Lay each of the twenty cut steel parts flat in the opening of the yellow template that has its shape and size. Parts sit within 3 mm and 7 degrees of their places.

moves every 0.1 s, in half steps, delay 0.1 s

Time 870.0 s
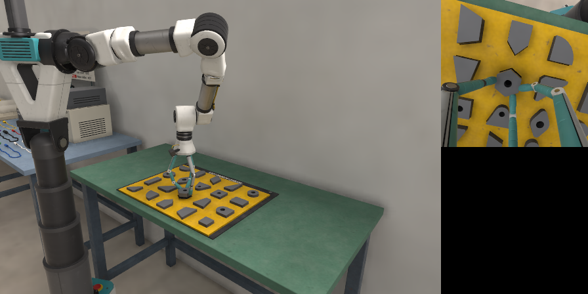C518 R466634531498600497445501583038t500451699i513509698m488503697e492491483

hold
hold
R496498498500500498500
R494500501500502496500
R494502501
R494506501498502498500m504497499
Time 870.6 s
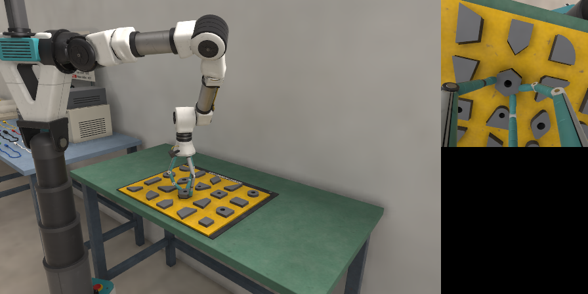C518 R466635531499600497445502583038t500451699i513509698m488503697e492493483

R496508498
R496510498
R496510498
R496506498
hold
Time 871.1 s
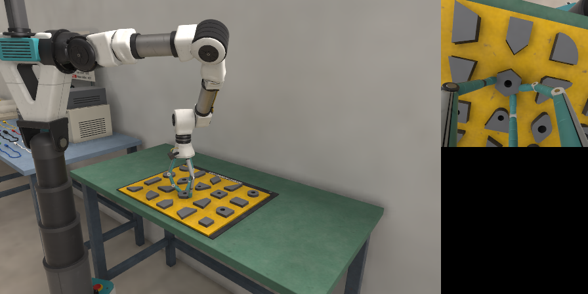C518 R466637531499600496445502584038t500452698i513509697m488503697e493495483

hold
Rt500517498i491484495m502498499
Rt500505500i498495499m501499500
R498492498t500499500i501500500m499500500
R498484498t500499500i502500500m499501500
R498470496504500500500t500499500i502500500m498501500
R496458496508500497500t500498500i502500500m498501500
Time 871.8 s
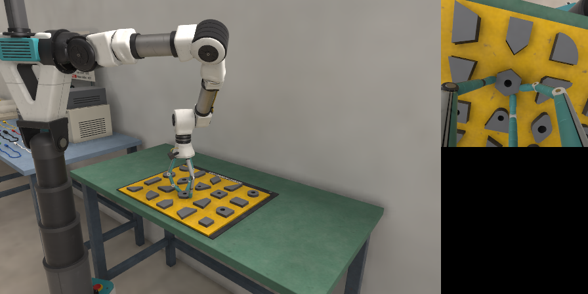C518 R466635531499600497445502584042t500449699i515510698m487504697e493493483

R497442494t500494500i508504501m492505501
R499428494t500489500i519510501m482512501
R505412491502500500500t500486501i527515502m474518502
R509402489t500484501i526515501m472519501
R514394484t500484500i522512500m476516500
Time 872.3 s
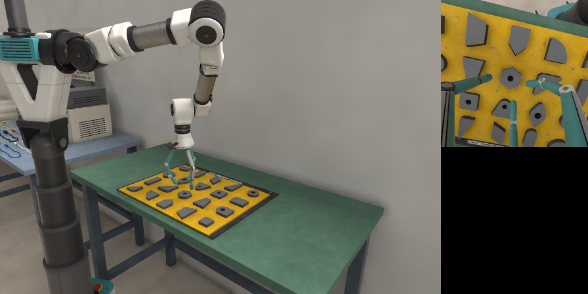C518 R467622530500600500446500584087t500435699i538523700m464519699e489476481

R516392482t500484500i517510500m480512500
R516400480i512506500m487508500
R514412484t500496500
R509432487t500502500
R505452491t500504500i501501500
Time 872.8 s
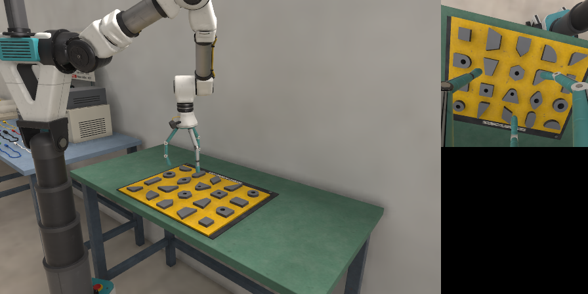C518 R471601526501600500445500584135t500418700i560534700m439535700e478454476

R502472496t500504500
Rt500504500
Rt500504500
Rt500504500
Rt500504500
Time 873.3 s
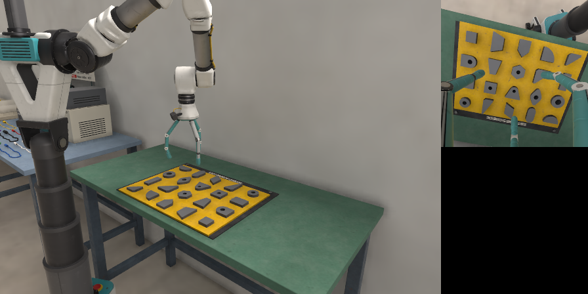C518 R471597526500600500445500584131t500424700i561535700m439535699e475452474

Rt500504500
Rt500504500
hold
hold
hold
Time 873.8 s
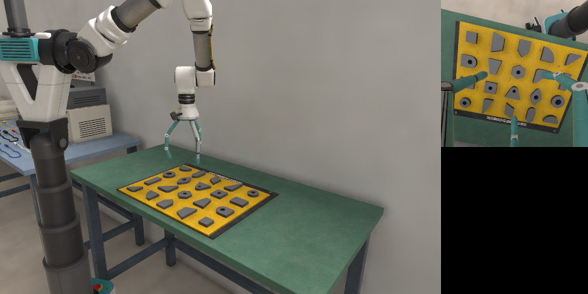C518 R472597526500600500445500584127t500429700i561535700m439535699e475452474

hold
hold
hold
hold
hold
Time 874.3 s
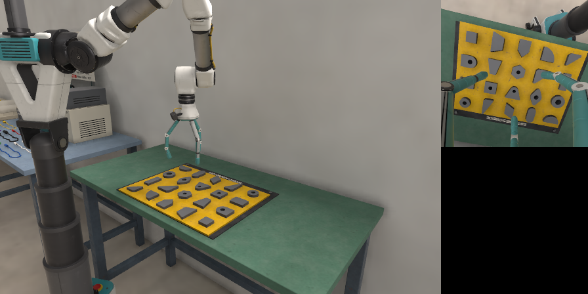C518 R472597526500600500445500584127t500430700i561535700m439535699e475452474

done
